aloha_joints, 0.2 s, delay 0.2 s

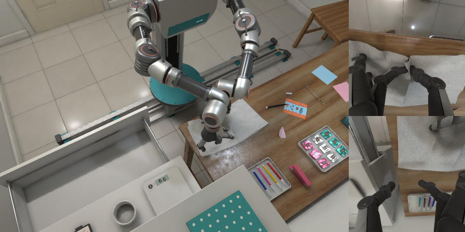R joints 103 22 -110 60 103 -77 -56, 777 -269 863, 14 0 -99, -1 100 0, 51, tips 0 -35 145, 23 103 129, 0 33 147, -23 102 129. L joints 96 -15 -121 36 -65 75 139, 642 -106 766, 8 5 -100, -4 100 5, 0, tips 0 11 143, 23 -89 139, 0 -4 141, -23 -87 141. Torso joints 528. Base. Camera 1056 -612 1857, -43 24 -87, 48 88 1
[1.673, -0.261, -2.117, 0.622, -1.130, 1.315, 2.424, 0.00, 0.000, 0.011, 0.143, 0.023, -0.089, 0.139, 0.000, -0.004, 0.141, -0.023, -0.087, 0.141, 1.796, 0.390, -1.914, 1.039, 1.802, -1.349, -0.973, 0.40, 0.000, -0.035, 0.145, 0.023, 0.103, 0.129, 0.000, 0.033, 0.147, -0.023, 0.102, 0.129, 0.528, 0.000, 0.000, 0.000]

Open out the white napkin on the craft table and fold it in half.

[1.709, -0.142, -2.081, 0.838, -1.168, 1.143, 2.493, 0.00, 0.000, -0.018, 0.124, 0.023, -0.080, 0.144, 0.000, 0.033, 0.112, -0.023, -0.083, 0.143, 1.772, 0.333, -1.905, 1.027, 1.783, -1.343, -0.923, 0.21, 0.000, -0.031, 0.145, 0.023, 0.102, 0.130, 0.000, 0.027, 0.146, -0.023, 0.102, 0.130, 0.528, 0.000, 0.000, 0.000]
